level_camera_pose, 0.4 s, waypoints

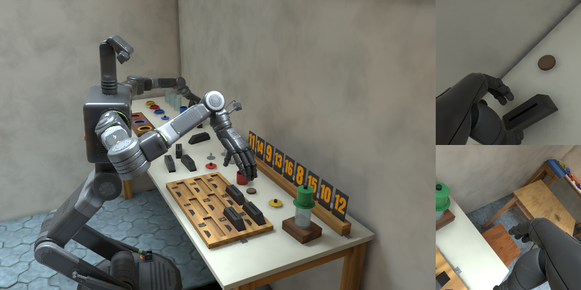R 65 558 1101, 1 100 1, 72 0 -70, 96, tips 15 -12 123, 21 106 124, 4 106 125, -13 107 122, -28 104 102. L -135 777 2289, 0 100 0, -97 0 -25, 48, tips 15 -15 124, 24 -78 125, 6 -79 125, -10 -40 66, -22 -39 60. Base. Camera 850, 0 40 92, 100 1 0
R516640525501600501572500430096t500500500i500500500m500500500r500500500l500500500 L466694822500600500403500475048t500500500i500500500m500500500r500500500l500500500 B500500500

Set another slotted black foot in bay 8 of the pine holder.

L468705822500600500403500475048
